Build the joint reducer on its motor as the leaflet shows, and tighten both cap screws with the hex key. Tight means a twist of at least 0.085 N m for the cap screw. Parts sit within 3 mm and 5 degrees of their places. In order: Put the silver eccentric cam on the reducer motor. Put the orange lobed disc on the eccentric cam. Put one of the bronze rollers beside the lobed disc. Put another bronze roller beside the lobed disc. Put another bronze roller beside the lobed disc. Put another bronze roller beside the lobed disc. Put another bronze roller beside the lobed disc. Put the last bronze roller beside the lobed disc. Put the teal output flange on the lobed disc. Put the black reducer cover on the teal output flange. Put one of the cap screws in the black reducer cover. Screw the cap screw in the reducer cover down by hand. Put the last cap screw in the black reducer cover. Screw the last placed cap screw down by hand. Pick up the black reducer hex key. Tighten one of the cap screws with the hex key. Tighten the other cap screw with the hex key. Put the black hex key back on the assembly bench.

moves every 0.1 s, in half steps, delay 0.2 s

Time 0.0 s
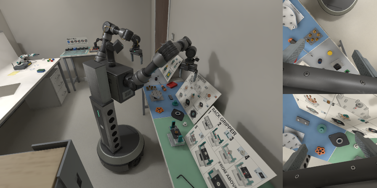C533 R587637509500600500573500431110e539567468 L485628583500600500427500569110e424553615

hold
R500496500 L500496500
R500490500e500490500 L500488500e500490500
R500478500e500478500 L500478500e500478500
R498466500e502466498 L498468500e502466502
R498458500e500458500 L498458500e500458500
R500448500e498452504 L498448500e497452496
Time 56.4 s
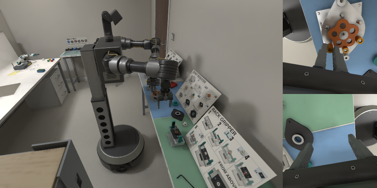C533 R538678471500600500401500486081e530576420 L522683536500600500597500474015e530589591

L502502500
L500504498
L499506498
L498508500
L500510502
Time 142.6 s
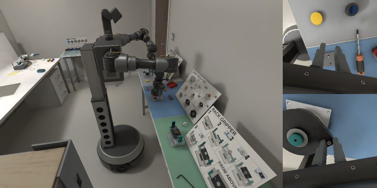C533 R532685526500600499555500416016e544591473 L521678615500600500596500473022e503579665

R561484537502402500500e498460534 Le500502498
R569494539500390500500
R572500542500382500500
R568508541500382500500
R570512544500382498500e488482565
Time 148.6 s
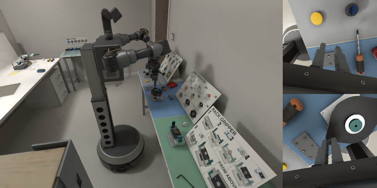C533 R528680559500600500483500401009e536575510 L521678615500600500596500473022e503580665

hold
R500498498500500500500
hold
hold
hold
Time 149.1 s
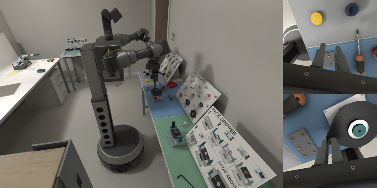C533 R528682559500600500495500400009e535575510 L521678615500600500596500473022e503580665

hold
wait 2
R500504500
R500506500
R500508500
R500508500
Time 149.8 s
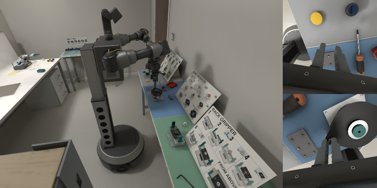C533 R528682559500600500495500400009e535575510 L521678615500600500596500473022e503580665

R498510500
R498510501
hold
hold
R500502500500532500500
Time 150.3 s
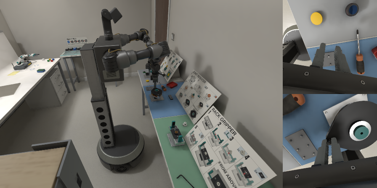C533 R528684559500600500495500400009e535577511 L521678615500600500596500473022e503580665

R500502500500566500500
R498500500500596502500
R498500500500612500500
R498500500500618500500
R500500500500618500500
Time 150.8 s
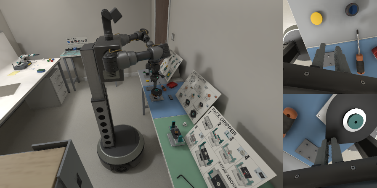C533 R528684559500600500448500415009e536580509 L521678615500600500596500473022e503580665

R500500500502620500500
R500500500502620500500
R500502500500618500500
R500502500500618500500e500516498
R500502500500620500500e500506500
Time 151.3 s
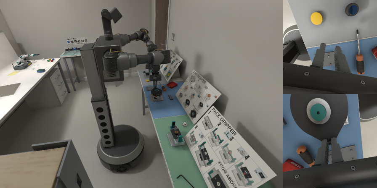C533 R528684559500600500401500512009e537591505 L521678615500600500596500473022e503580665

R500500500500618500500e500500500
R500502500500616500500e500502502
R500502500500618500500e500500502
R500502500500618500500e500502502
R500502500500618500500e500500502
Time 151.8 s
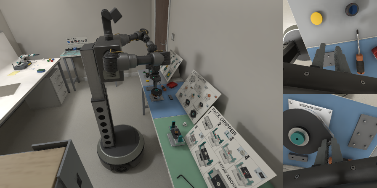C533 R528685559500600500452500587009e538591505 L521678615500600500596500473022e503580665

R500502498500618500500e500504500
R500500498500620500500e500500500
R500502498500620500500e500502500
R500502498500618500500e500500502
R500502498500618500500e500504500
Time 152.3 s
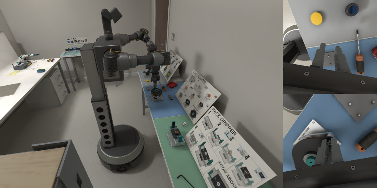C533 R528685559500600500552500585009e538591504 L521678615500600500596500473022e503580665

R500502498500618500500e500500502
R500502498500618500500e500502502
R500500498500618500500e500500502
R500500498500618500500e500504500
R500502498500616500500
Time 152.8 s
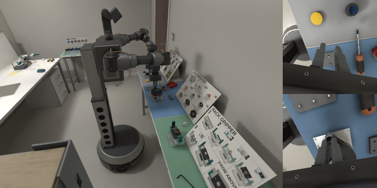C533 R528685559500600500600500498009e538591505 L521678615500600500596500473022e503580665

R499502498500606500500e500502500
R499502498500586500500
R499502498500550500500
R499500498500520502500
hold
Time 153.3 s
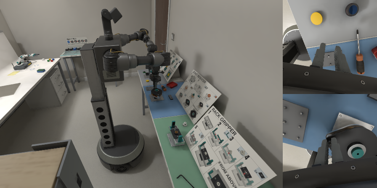C533 R528685559500600500561500421009e538592504 L521678615500600500596500473022e503580665

R499502498500500500500
hold
hold
R500500500
hold
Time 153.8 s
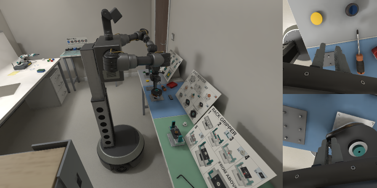C533 R528685559500600500558500418009e538593504 L521678615500600500596500473022e503580665

hold
R500500500500500500500
R500500500500500500510
R500500500500500500507
hold
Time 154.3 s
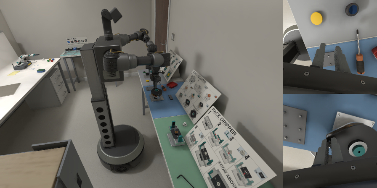C533 R528685559500600500558500418009e537593504 L521678615500600500596500473022e503580665

hold
R498500500500488500500
R499500498500458500500
R500500498500426500500
R500500500500400500500
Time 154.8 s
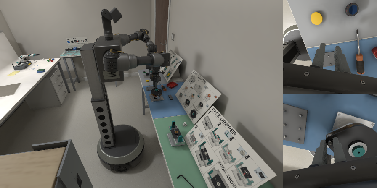C533 R528685559500600500563500422016e537593504 L521678615500600500596500473022e503580665

R498500500500386500500e498464510
R500500500500382500500
R500500500500382500500
R500500500500382500500
R500498500500382500500e496464516
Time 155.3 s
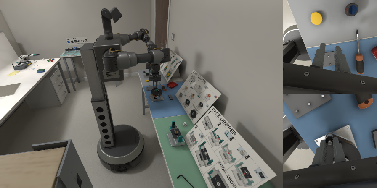C533 R528685559500600500600500503016e537587506 L521678615500600500596500473022e503579665

R500498500500382500500e495472513
R500498498500380500500e497486505
R498498500500382500500e502500499
R499502498500382500500e502500499
R500500500500382500500e502502499
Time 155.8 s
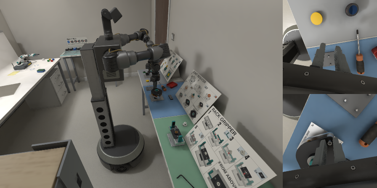C533 R528685559500600500547500588016e536580509 L521678615500600500596500473022e503580665

R500500500500380500500e500502500
R500500500500380500500e500500500 Le500502500
R500500500500382500500e500502500
R500500500500382500500e502502499
R500500500500382500500e502500500
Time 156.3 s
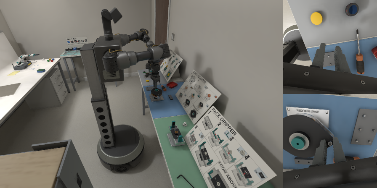C533 R528685559500600500447500585016e536581509 L521678615500600500596500473022e503580665

R500498500500380500500e500496502
R500500500500382500500e500496502
R498502500500382500500e502500500
R500500500500380500500e502496500
R500498500500380500500e502500499
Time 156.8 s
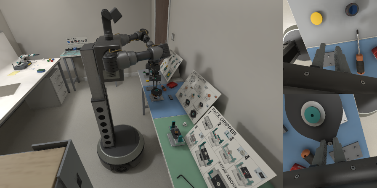C533 R528685559500600500400500498016e536580509 L521678615500600500596500473022e503580665

R500500498500380500500e503502497
R500500498500380500500e503502497
R500500500500388500500
R500500500500400500500
R498500500500422500492
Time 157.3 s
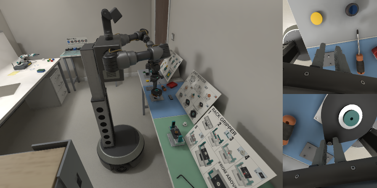C533 R528685559500600500452500412016e536580509 L521678615500600500596500473022e503580665

R500498500500460500500
R500498500500486500500
hold
R500498498500512500500
R500498498500544500500
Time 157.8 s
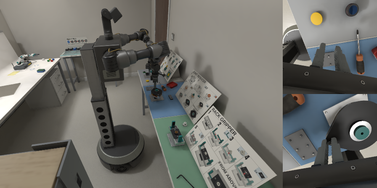C533 R528685559500600500496500400009e535577511 L521678615500600500596500473022e503580665

R500498498500576500500
R500500498500600500500
R500500498500612500500
R500500498500618500500
R500500498500620500500
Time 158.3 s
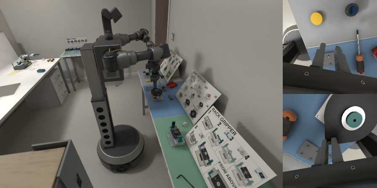C533 R528685559500600500443500418009e536581509 L521678615500600500596500473022e503580665

R500500498500620500500
R500500498500618500500
R499500498500618500500
R499500498500618500500e501516494
R499500498500618500500e501506496
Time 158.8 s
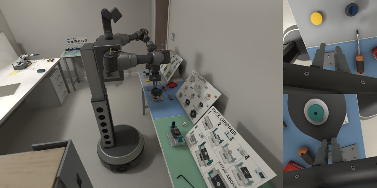C533 R528685559500600500400500508009e537589505 L521678615500600500596500473022e503580665

R499500498500618500500e500498500
R499500498500618500500e500500500
R499500498500618502500e500494500
R499500498500620502500
R499500498500620500500e500500502
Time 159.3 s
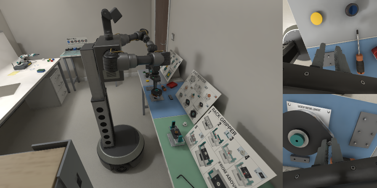C533 R528685559500600500457500590009e538592504 L521678615500600500596500473022e503580665

R499500498498618500500e499500504
R499500498498618500500e499492506
R498500500500618500500e500500502
R498500500500618500500e499496504
R498500500500618502500
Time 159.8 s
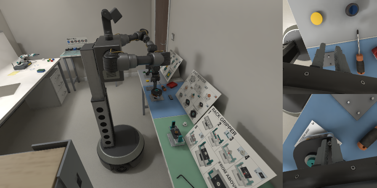C533 R528685559500600500557500582009e538592504 L521678615500600500596500473022e503580665

R498500500500618502500e500498502
R498500500500620500500
R498500500500620500500e500496500
R500500500500618500500e500498500
R500500500500612500500
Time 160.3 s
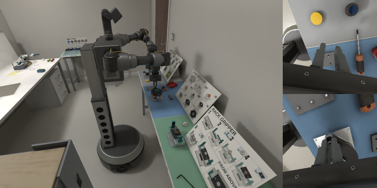C533 R528685559500600500600500491009e537592504 L521678615500600500596500473022e503580665

R500500500500602500500e500502500
R500500500500578500500
R500500500500542500500
hold
hold
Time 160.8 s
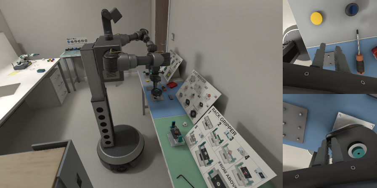C533 R528685559500600500560500420009e537593505 L521678615500600500596500473022e503580665

R500500498500500500507
hold
hold
hold
R500498500500496500500
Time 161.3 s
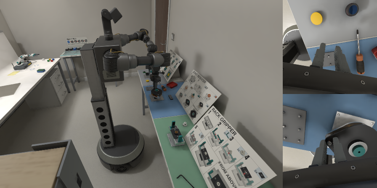C533 R528685559500600500558500418016e537593504 L521678615500600500596500473022e503580665

R500498500500472500500
R500500500500442500500e499480504
R498500500500412500500
R498498500500392500500
R500500500500384500500e498468510
R500500500500382500500
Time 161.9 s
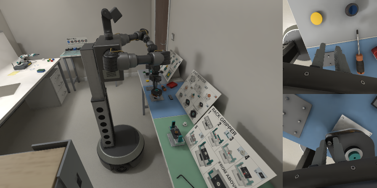C533 R528685559500600500583500444016e537590505 L521678615500600500596500473022e503580665

R500500500500382500500
R500498500500382500500e496462516
R500498500500382500500e498476510
R500498500500382500500
R500500500500382502500e502500500
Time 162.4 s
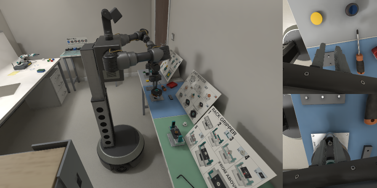C533 R528685559500600500590500543016e536582509 L521678615500600500596500473022e503580665

R500500498500380500500e503502497
R498500500500380500500e503506497
R500500500500380500500e502504499
R500500500500380500500
R500500500500380500500e500496502
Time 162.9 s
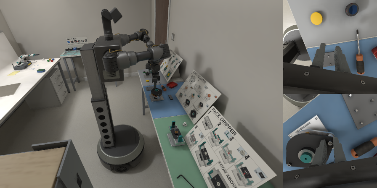C533 R528685559500600500508500600016e536581509 L521678615500600500596500473022e503580665

R498498500500380500500e500496502
R500500500500382500500e503506497
R500500498500382500500e503504497
R500502498500382500500e502500499
R500498500500380500500e502500499
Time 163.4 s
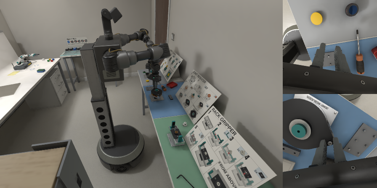C533 R528685559500600500417500556016e536580509 L521678615500600500596500473022e503580665

R498500500500380500500
R500500500500380500500e502500499
R502498500500382500500e503504497
R500500500500382502500e503506497
R500500500500382500500
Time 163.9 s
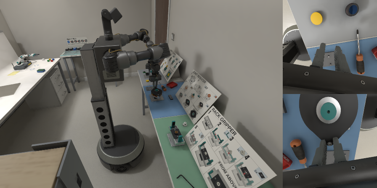C533 R528685559501600500410500456016e536580509 L521678615500600500596500473022e503580665

R500500500500392500500
R498500500500408500492
R500500500500440500500
hold
hold
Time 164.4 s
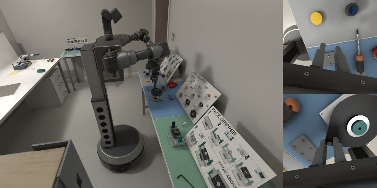C533 R528685559500600500484500401016e535577511 L521678615500600500596500473022e503580665

R500500498500502500500
R500500498500526500497
R500500498500558500500
R500500498500590500500
R500500498500608500500
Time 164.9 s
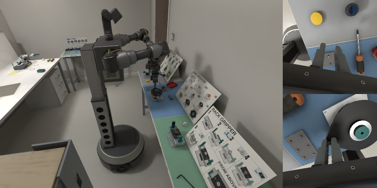C533 R528685559500600500490500401009e535577511 L521678615500600500596500473022e503580665

R500500498500618500500
R500500498500618500500
R500500498500620500500
R500500498500620500500
R500500498500620500500
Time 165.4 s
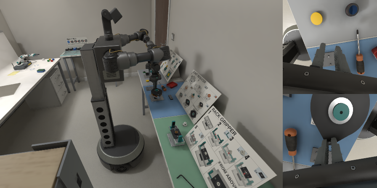C533 R528685559500600500415500447009e537585507 L521678615500600500596500473022e503580665

R499500498500620500500
R499500498500620500500e501510496
R499500498500618500500
R499500498500618500500e500496502
R499500498500618502500
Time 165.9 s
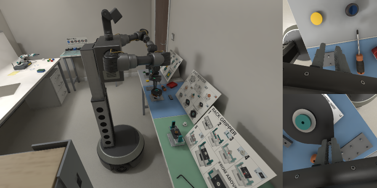C533 R528685559500600500412500548009e538592504 L521678615500600500596500473022e503580665

R499500498500618502500e500496502
R499500498500618500500e500498502
R499500498498618500500e499494506
R499500498498620501500e499500504
R499500498500618502500e500500500
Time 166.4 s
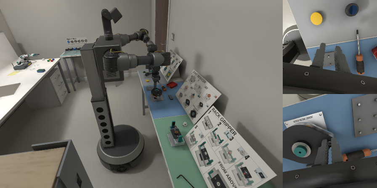C533 R528685559500600501497499600009e538592504 L521678615500600500596500473022e503580665

R499500498500616500500e500502500
R499500498500618500500e500500500
R499500498498620500500e499502504
R499500498500618500500e500498502
R499500498500618500500e500498502
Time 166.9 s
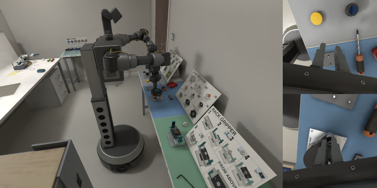C533 R528685559500600500586500552009e538592504 L521678615500600500596500473022e503580665

R500500500500618500500e499490506
R500500500500616502500
R500500498500606502500
R500500498500592500500e500522492
R500500498500558500500
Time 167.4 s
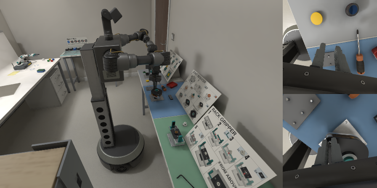C533 R528685559500600500588500452009e538592504 L521678615500600500596500473022e503580665

R500500498500526500500
hold
hold
R500500498500498500508
hold
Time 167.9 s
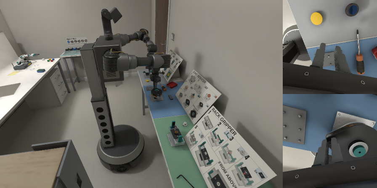C533 R528685559500600500558500418009e537596503 L521678615500600500596500473022e503580665

hold
hold
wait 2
R500498500500498500500
R498498501500474500500
R498500501500440500500
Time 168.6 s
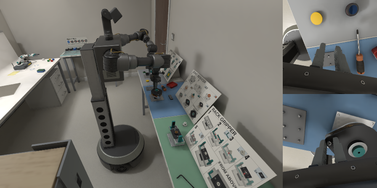C533 R528685559500600500558500419017e538596503 L521678615500600500596500473022e503580665

R500500500500410500500e500474508
R500500498500392500500
R500498500500384498500
R500500500500382500500e497464514
R500500500500382500500
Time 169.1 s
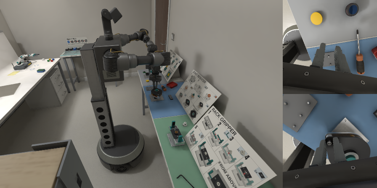C533 R528685559500600500593500462017e538591505 L521678615500600500596500473022e503580665

R500498500500382500500
R498498500500380500500
R500500500500382500500
R500500500500384500500e498486508
R500500500500382500500e500498500 Le502500500
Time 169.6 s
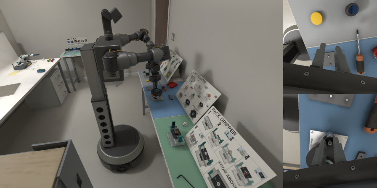C533 R528685559500600500579500562017e537583508 L521678615500600500596500473022e503580665

R500498500500382500500
R500500498500380500500e502496500
R500500500500382500500e502498500
R498500500500382500500e503504497
R500498500500382500500e500500500
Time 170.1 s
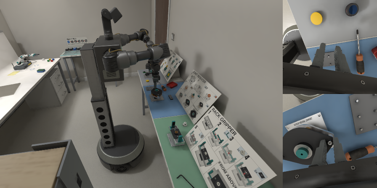C533 R528685559500600500487500599017e536580510 L521678615500600500596500473022e503580665

R500500498500382500500e503502497
R500500500500382500500e502502499
R498500500500380500500e502500499
R500500500500382500500e502502499
R500500500500382500500e500500500
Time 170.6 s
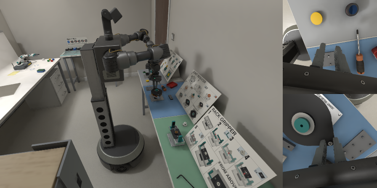C533 R528685559500600500408500538017e536581509 L521678615500600500596500473022e503581665

R500500500500382500500e500500500
R500498500500380500500e502500499
R500498500500380500500e500498500
R500500500500382500500e500500500
R500500500500394500500
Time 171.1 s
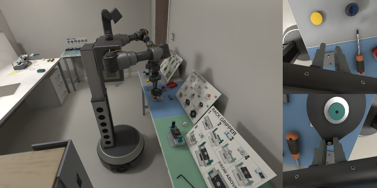C533 R528685559500600500421500439017e536581509 L521678615500600500596500473022e503580665

R500500498500408500491
R500500500500442500500
R500500500500474500500
hold
R499500498500502502500
